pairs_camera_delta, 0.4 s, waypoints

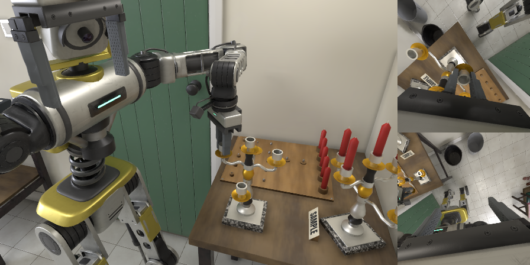R -140 -68 363, 4 87 50, -45 46 -76, 110. L 68 41 777, 3 87 49, -37 -45 82, 26. Base. Camera 648, -3 -87 -50

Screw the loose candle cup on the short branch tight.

R: position x=+1 y=+0 z=+0 | L: position x=+1 y=+2 z=+2 rotation rx=+1.8 ry=+46.5 rz=+26.5 grip=-6 | base forward=+0 left=+0 turn_left=+0.0
